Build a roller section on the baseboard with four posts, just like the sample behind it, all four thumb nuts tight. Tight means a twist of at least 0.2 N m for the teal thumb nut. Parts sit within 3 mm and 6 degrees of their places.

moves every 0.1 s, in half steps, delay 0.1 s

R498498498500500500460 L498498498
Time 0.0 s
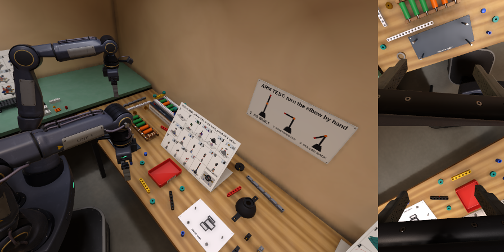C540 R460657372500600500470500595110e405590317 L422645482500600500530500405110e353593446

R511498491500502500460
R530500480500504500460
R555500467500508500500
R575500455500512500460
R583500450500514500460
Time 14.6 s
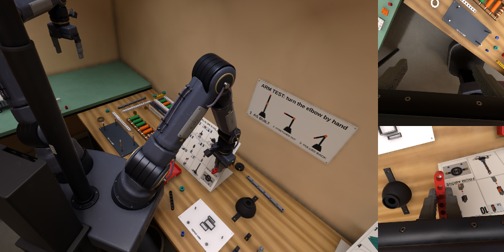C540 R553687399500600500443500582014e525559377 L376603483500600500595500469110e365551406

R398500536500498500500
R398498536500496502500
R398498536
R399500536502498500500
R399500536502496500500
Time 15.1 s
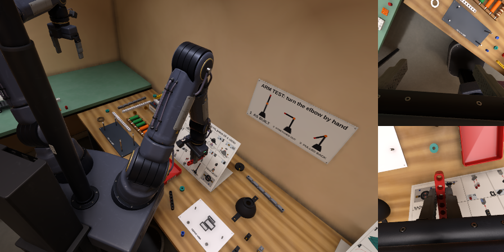C540 R524687409500600499441501581014e510555385 L376603483500600500595500469110e365551406

R400500538
R400500542500498502500
R401502546500496502500
R403504548
R407504549
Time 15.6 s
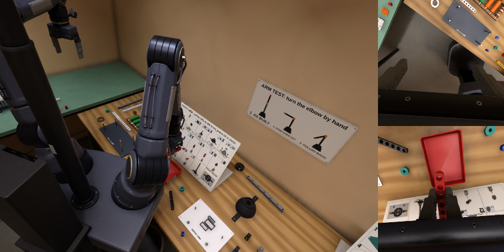C540 R497688421500600500439501579014e491556394 L376603483500600500595500469110e365551406

R407504551500498502500
R410506553500496502500
R410506555
R410506553502496500500
R410506553
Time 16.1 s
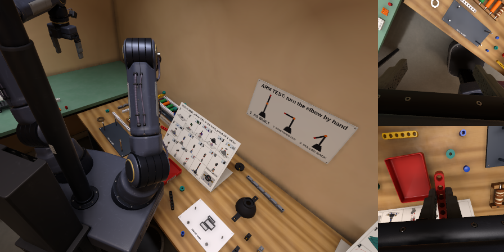C540 R471689436500600499437501578014e472561400 L376604483500600500595500469110e365551406

R408506555500496502500
R412506555e440536517
R413506552e439538513
R417504548502498500500e451538514
R428502543502496500500e461534513
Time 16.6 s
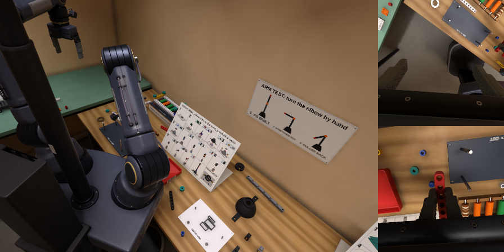C540 R446691451500600499435501576014e454570405 L376604483500600500595500469110e365551406

R451502530
R474502515
R491500505
hold
hold
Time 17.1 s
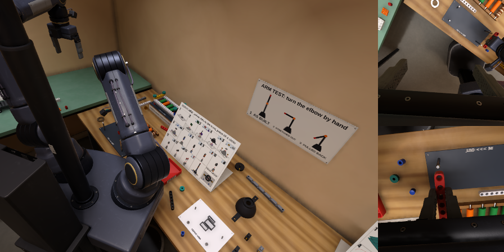C540 R434692458500600500434500575014e448576407 L376604483500600500595500469110e365551406

hold
hold
R504498498
hold
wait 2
R501514494
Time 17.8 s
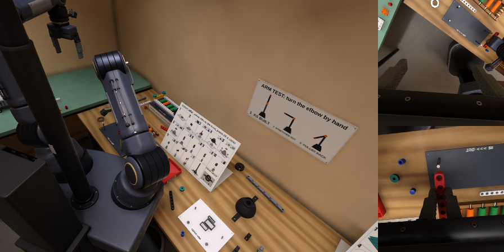C540 R434692458500600500434500575014e448576407 L376604483500600500595500469110e365551406

R499530490
R497534492
R497530494
R500522496
R502518496
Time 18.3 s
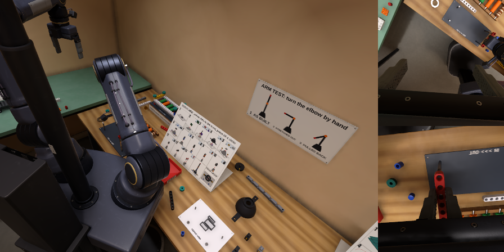C540 R433700457500600500434500575014e446580409 L376604483500600500595500469110e365551406

R502516498
R502514498
R502508498
hold
R502500498
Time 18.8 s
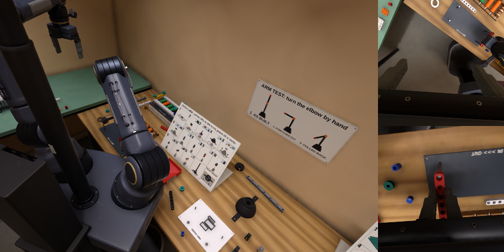C540 R433703457500600500434500575014e446582411 L376604483500600500595500469110e365551406

hold
R502502498
R502520498
R502542498
R502558498
R502564498
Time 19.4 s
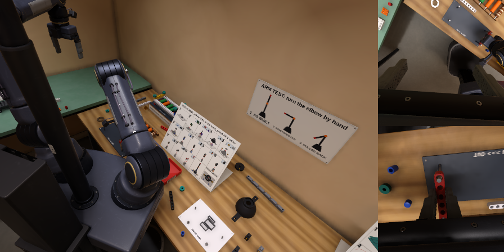C540 R433710457500600500434500575014e445586413 L376604483500600500595500469110e365551406

R502564498
R502560498
R502546498
R502530498
R502514498
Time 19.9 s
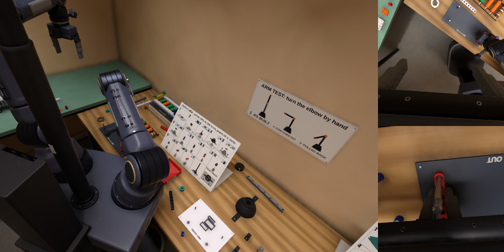C540 R433726457500600500434500575014e443598419 L376604483500600500595500469110e365551406

hold
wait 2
R502502498500498500510
hold
R502502498500500500500
hold
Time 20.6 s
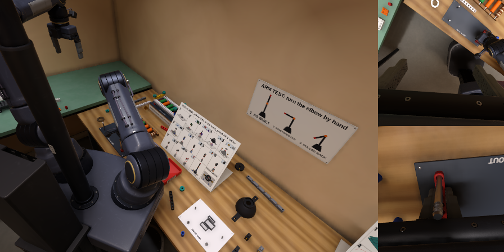C540 R433726457500600500433500574014e443599419 L376604483500600500595500469110e365551406

hold
hold
R500484498 L510506497500504500460
R500460498 L526524501500512502460
R511438491500498500506 L547542507502522502460
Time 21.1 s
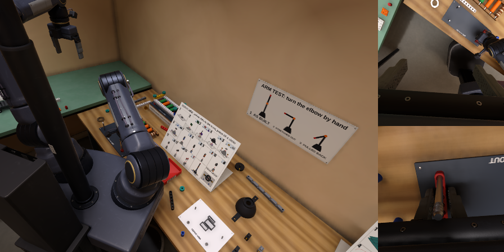C540 R434726457500600500433500575024e443599419 L376604483500600500595500468110e365551406

R532422478500494500500 L564558511502530504500
R554430461500488500500 L572568512502536504500
R572456447500482500500 L574570513502536502460
R586472440500480500500 L576572513502536502460
R587480437500480500500 L576572513504538504460
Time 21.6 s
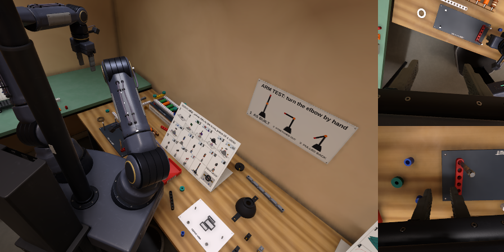C540 R444710449500600500427500568030e452581414 L393621487497600501582503442070e369552413

R589482435500480498500 L576572513504538504500
R591482435500480498500 L578574513504538502500
R591482437500478500500 L578574515504538502500
R591484437498478500500 L576572515504536502500
R591484435498480500500 L578572513504536502500
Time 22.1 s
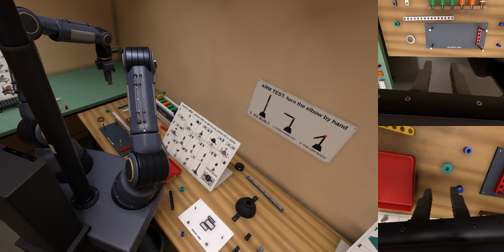C540 R469705433500600500415500553030e472570411 L413641492496600505556507417030e377557426

R589482435500480498500 L576572513506538499500
R589482435500480498500 L576574515506538499500
R587484437500480500500 L576572515504536502500
R590484439500480500500 L578572515504538502500
R594484441500480498500 L578574515504538500500
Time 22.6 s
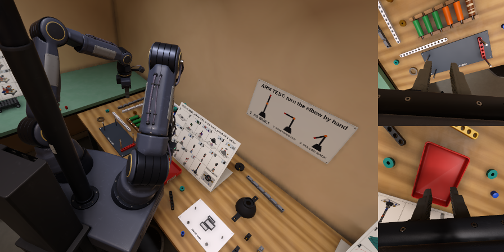C540 R493700416500600500406500535030e494564405 L435662496497599510524511403030e389566440

R596486442500478498500 L576574515506538499500
R595488451500480500500 L574570515506536499500
R600490458500480500500 L576572515506536497500
R604494464498478498500 L576572515506538497500
R603496470498480498500 L574570515504538498500
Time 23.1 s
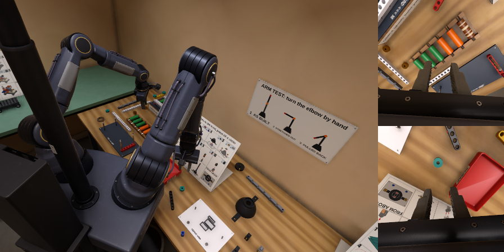C540 R520697402499600501401499516030e518561388 L456683501501599514488514402030e404582451

R606496474500480498500 L574572515504536498500
R606498478500480498500 L574572515506536497500
R608498479500480500500 L576574515506538497500
R604498480500480500500 L566576514504532498500
R606498480500480498500 L550582510504524498500
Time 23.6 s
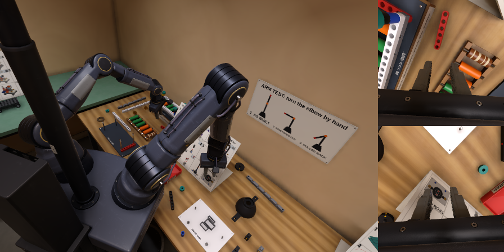C540 R549696395499600500400499496030e536564371 L478703505508598516455518413030e418604458

R605500482500478498500 L531574506504516498500
R603500482500478500500 L513552505502508498500
R604498480500480500500 L500530502
R602498480502480500500 L498510500
R606498480502480498500
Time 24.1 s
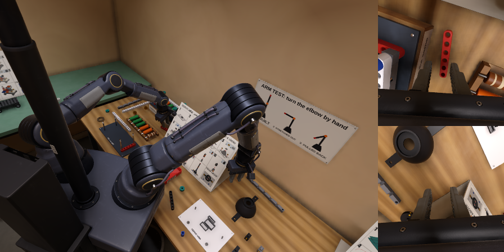C540 R579696391499600500403499476030e546572361 L486720507511598516443519420030e425621458

R607498482500480498500
R607498482500478498500
R607498482500478498500
R604502480500480498500
R604510480500480498500
